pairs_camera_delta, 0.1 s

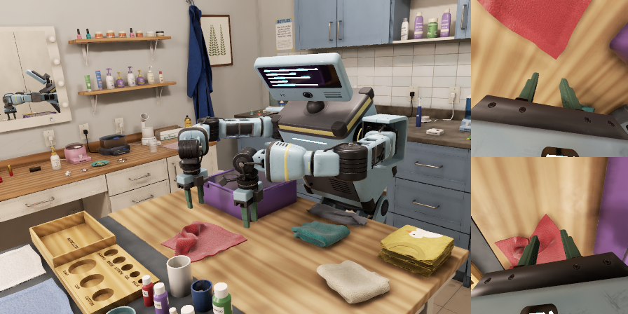R -149 171 1380, 8 96 28, 71 -25 65, 43. L 49 208 1210, 7 95 30, 51 -29 81, 42. Base. Camera 619, -7 -96 -27

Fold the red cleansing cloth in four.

R: position x=-8 y=+9 z=-1 rotation rx=+0.0 ry=-0.5 rz=-0.1 grip=-1 | L: position x=-19 y=+5 z=+9 rotation rx=-0.4 ry=+7.6 rz=+2.7 | base forward=+0 left=+0 turn_left=+0.0
